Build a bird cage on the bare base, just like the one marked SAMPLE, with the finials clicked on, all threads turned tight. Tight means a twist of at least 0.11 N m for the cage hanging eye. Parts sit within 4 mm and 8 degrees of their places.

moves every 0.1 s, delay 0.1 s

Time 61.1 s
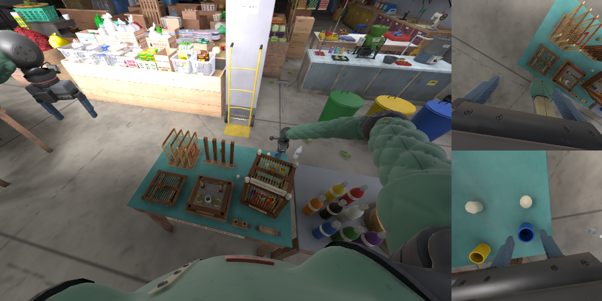C549 R598727433500600500517500599052e635585345 L358589364500600500599500513110e306551249 E493549

R501512498
R501505499
hold
hold
hold
R500499499500500500460
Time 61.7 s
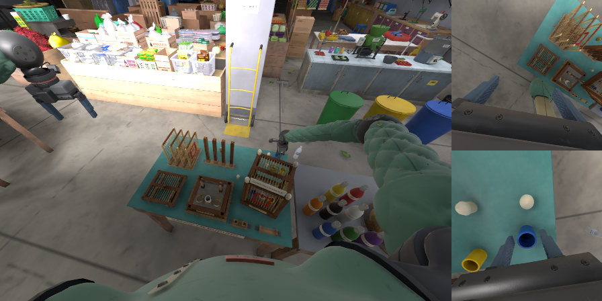C549 R599732432500600500517500599052e633589345 L358589364500600500599500513110e306551248 E493549

R500499499500500500460
R501499499500500500460
R501499499500500500464
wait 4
R501497499
R501488499
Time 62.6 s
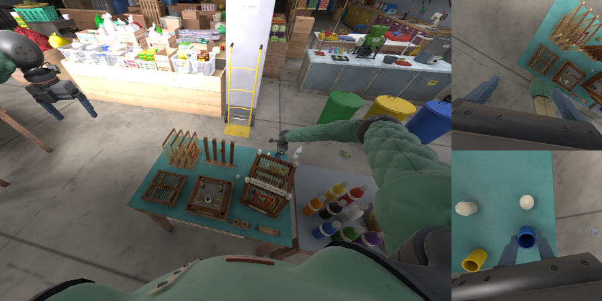C549 R598732432500600500517500599035e633589345 L358589364500600500599500513110e306551249 E493549

R500476499
R498460499
R495448498e510469500
R489441497
R484442496
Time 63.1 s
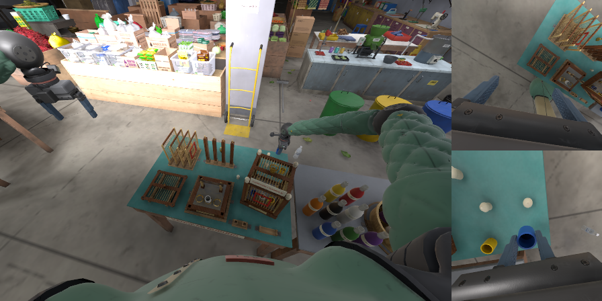C549 R596713432500600501517499599035e639578344 L358589364500600500599500513110e306551248 E493549

R477444494
R471449493
R464453491e494477507
R459457489e489480511
R455463487e485483513
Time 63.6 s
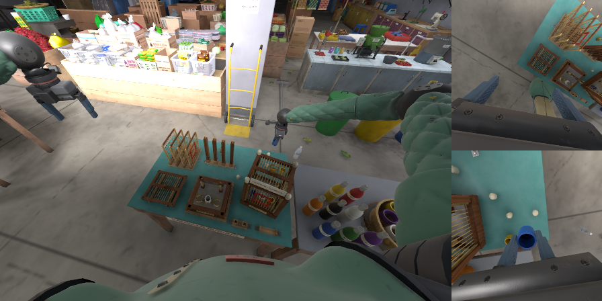C549 R581686429500600501517499599035e644561343 L358590364500600500599500513110e306551249 E493549

R450468485
R449473483
R448479480
R446482478e473494519 Le503501510
R447486477e471496520
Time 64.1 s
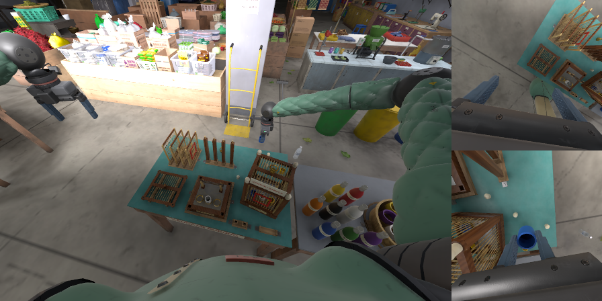C549 R553672420500600500517500599035e639553347 L358590364500600500599500513110e306551249 E493549

R447489475e470498520 Le503504510
R446492472e466500521
R449496470e467501519
R449496469 Le502501509
R450499466
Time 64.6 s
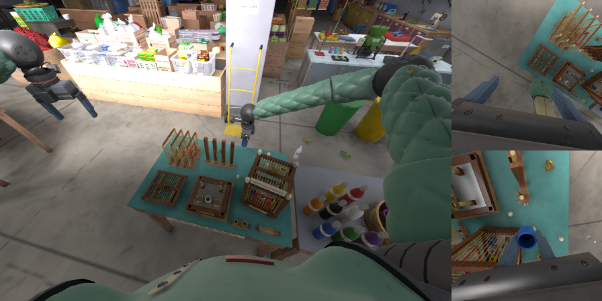C549 R524666405500600500517500599035e625547356 L358589364500600500599500513110e307550249 E493549

R450499466
R452505462
R454504463
R455506461
R457509460
